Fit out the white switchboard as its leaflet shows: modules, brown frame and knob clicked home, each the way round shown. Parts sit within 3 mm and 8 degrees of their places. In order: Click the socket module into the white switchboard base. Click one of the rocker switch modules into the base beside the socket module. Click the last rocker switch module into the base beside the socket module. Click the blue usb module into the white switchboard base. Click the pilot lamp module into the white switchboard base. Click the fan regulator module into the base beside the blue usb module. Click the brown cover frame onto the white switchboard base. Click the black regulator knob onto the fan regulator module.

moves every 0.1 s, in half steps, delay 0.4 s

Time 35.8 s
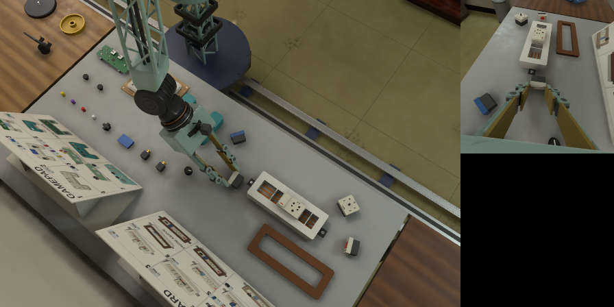C567 R493773349549581467443501418044e454594417

R528458484532558470500
R533462478530558470500
R539464477530558468500
R546470474531558466500
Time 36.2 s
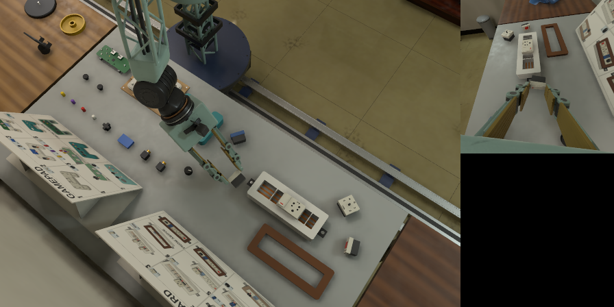C567 R495764348549580465423520439044e455587420

R548472470533558466500
R549474468533556464500
R553476469533556464500
R555480467531554464500
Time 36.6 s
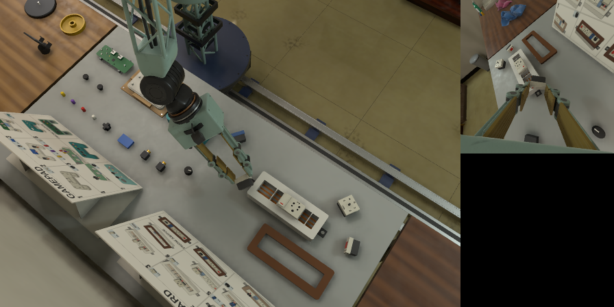C567 R502756343551577462414548483044e460583422

R555484467531556464500
R553488467533554462500
R553490467535554460500
R553494467535552460500
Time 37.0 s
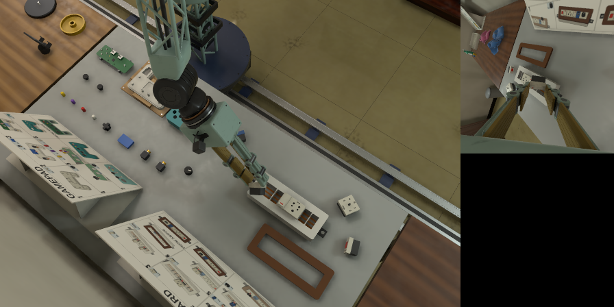C567 R513751337553574459431566531044e466582423

R555498467535552460500
R553500467535552460500
R551504468537550461500
R548510472537550461500
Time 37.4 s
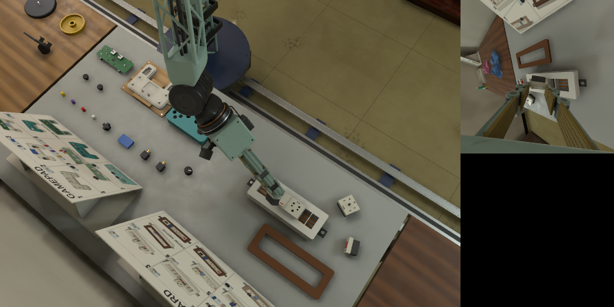C567 R524749330556571457470566569044e472584422

R544516473537550461500
R537520477537548462500
R531526482537544464500
R522528485530536472500
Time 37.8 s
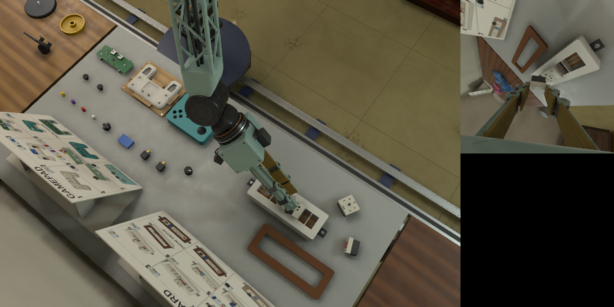C567 R535749323559568455516545588044e478589420

R515526490521526479500
R507520495512516487500
R502512498505508495500
R500504500
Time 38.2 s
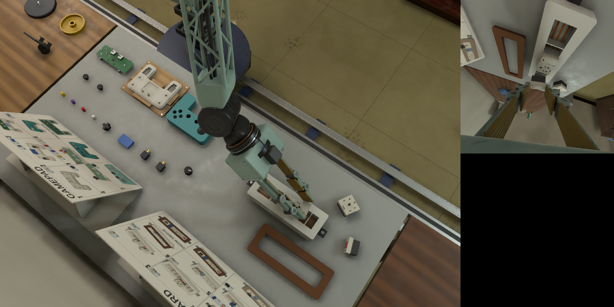C567 R543754319561565454553511584044e483596417

R500502500
hold
hold
hold
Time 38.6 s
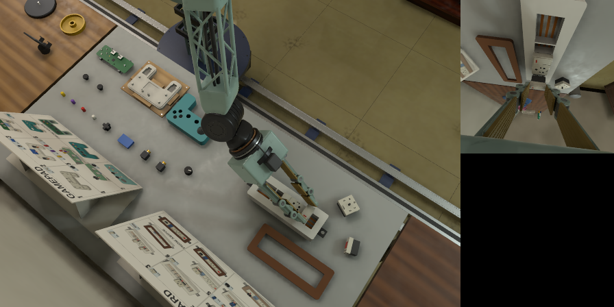C567 R545757318561564453561500579044e485601415

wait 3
R500504502
R500506502
R500510500498500498500
R500512500
R500512500
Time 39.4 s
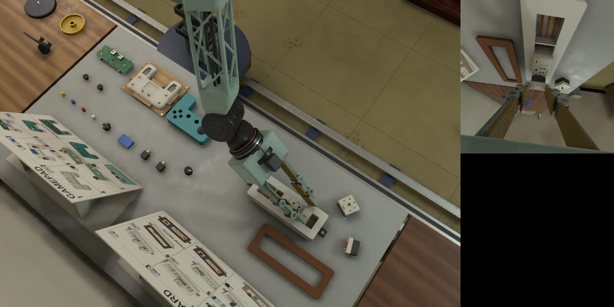C567 R545757318561564453561500579044e485601415

R500512502
R500510500
R500510500
R500510500
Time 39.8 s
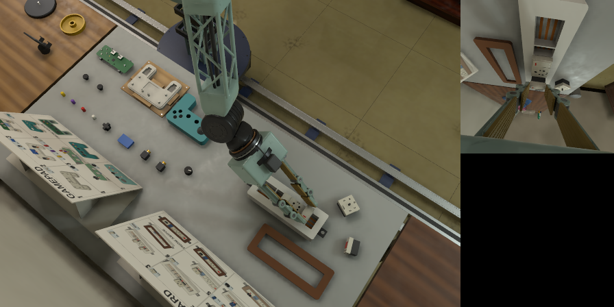C567 R545760318561563452561500579044e485602414

R500512500
R500512500
R500510500
hold
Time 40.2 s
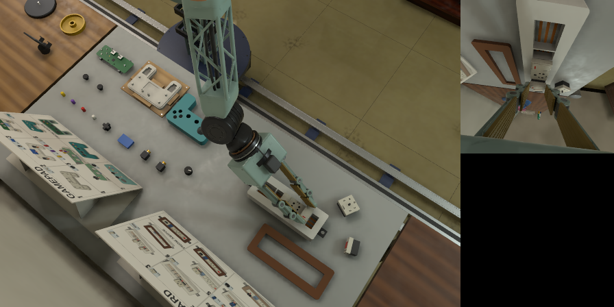C567 R545762318561563452561500579044e485604414

hold
hold
R500502500502500500510
R500502500502500500508
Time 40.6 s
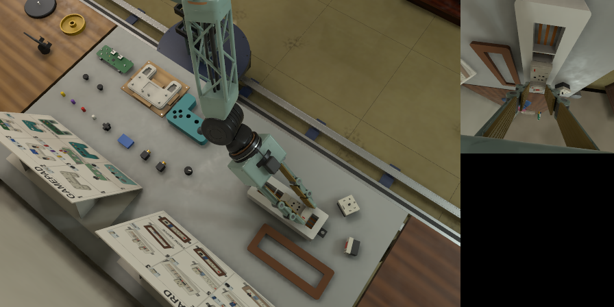C567 R545763318561563452561500579044e485606413

hold
hold
hold
R504498497
R507496495
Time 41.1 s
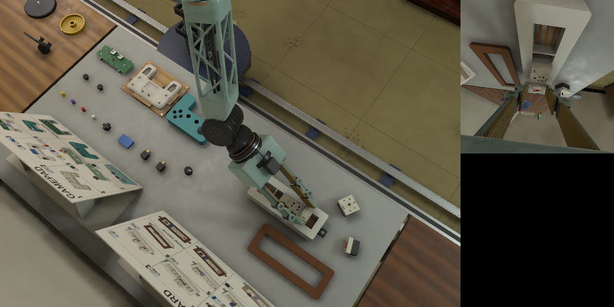C567 R545764318561563453561499579054e485606413

R509496495
R507496495
hold
hold
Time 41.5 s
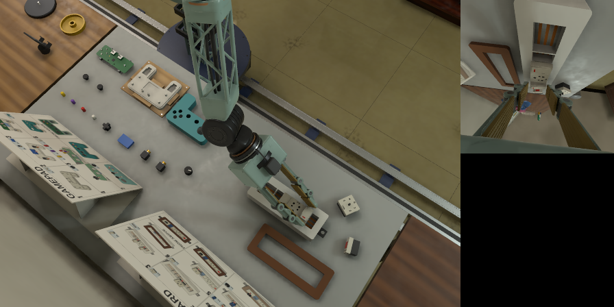C567 R545764317561563453561499579052e485606413

hold
R500500500500500500483
hold
hold
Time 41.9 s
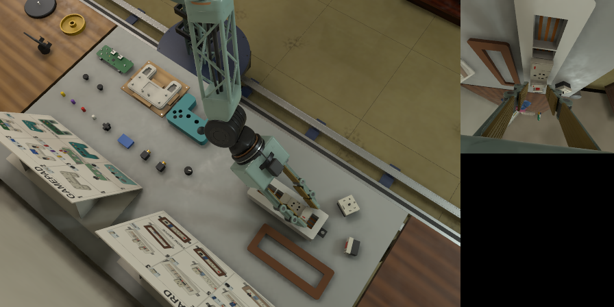C567 R546763317561563453561499579052e486606413

hold
hold
hold
R500502500
R500506500
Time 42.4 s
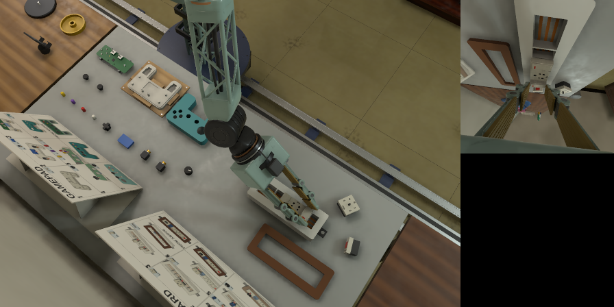C567 R546763317561563453561499579044e486606413

R500510500
R500512500
R500514500
R500516500
R500518500
R502522500500500502500
R502524498
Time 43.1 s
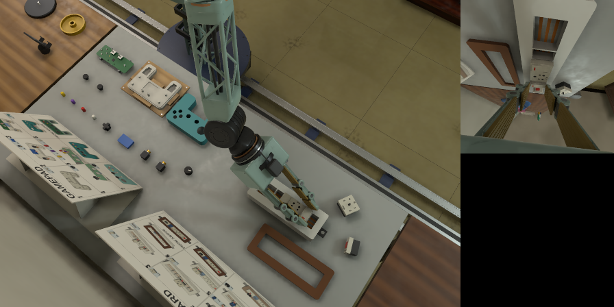C567 R546764317562563453561499579044e486607413

R500520500
R500522500
hold
R500502498500500500500
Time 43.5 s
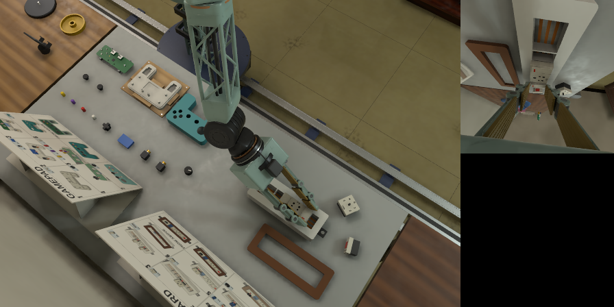C567 R546765317562563453561500579044e486608412

hold
hold
hold
hold
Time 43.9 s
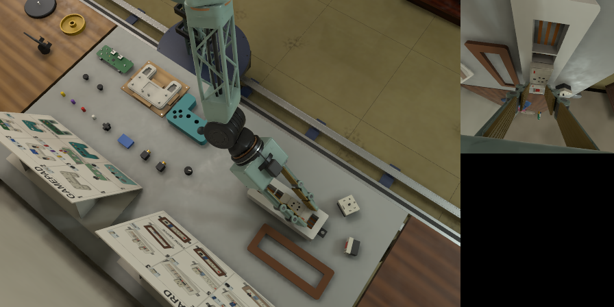C567 R546766317562562452561500579044e486609412

hold
R500500498
hold
hold
R500500498500500500515
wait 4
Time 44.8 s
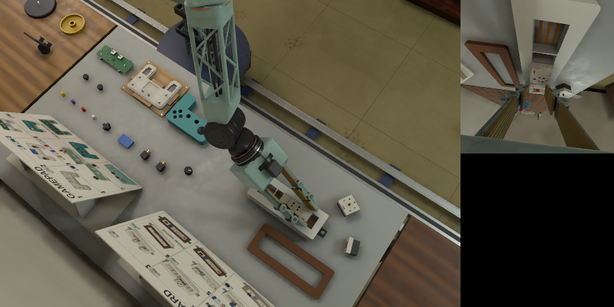C567 R546765317562562452561500579044e485609412

hold
hold
hold
hold
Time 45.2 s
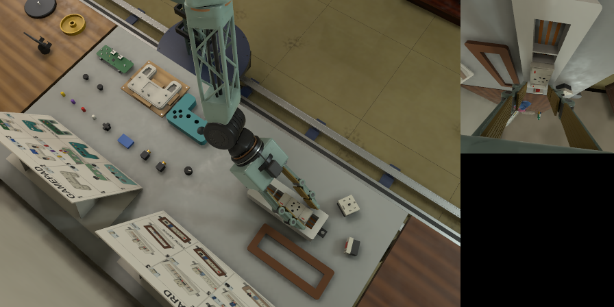C567 R546766316562562452561500579059e485609412

hold
R500494502
R498488504500498502500
R495476507499492510500
R492468513496486518500
R487464524492476531500
R481464536488466545500
R476470547487458555500
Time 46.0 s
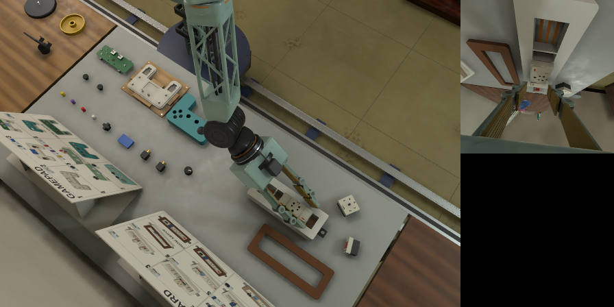C567 R546764317562563453560501580059e485608412

R471476555486454561495
R466484562488454561500
R463486568488454561500
R460490573486452563500
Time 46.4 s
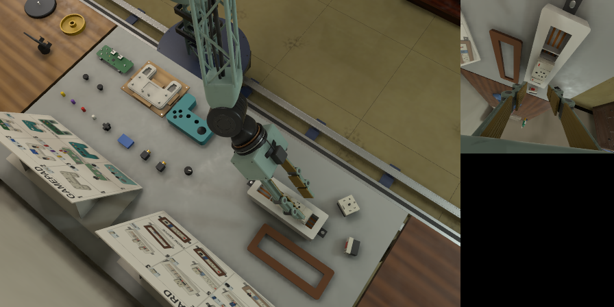C567 R543756323554573458541520589059e486596417

R458494577486452561500
R460498577489456555500
R460504573490458549500
R460510577490456547500
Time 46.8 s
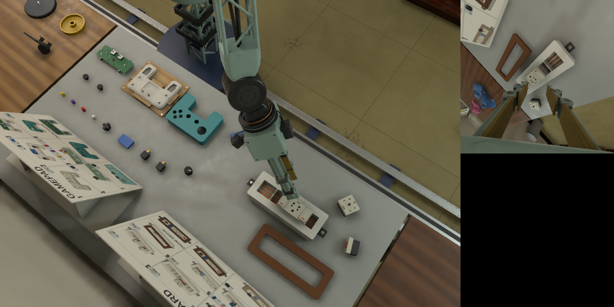C567 R535752335534587463497540592054e492581426

R452516589488452549500
R445516596485446551500
R439516599485440553500
R437516597488438549500
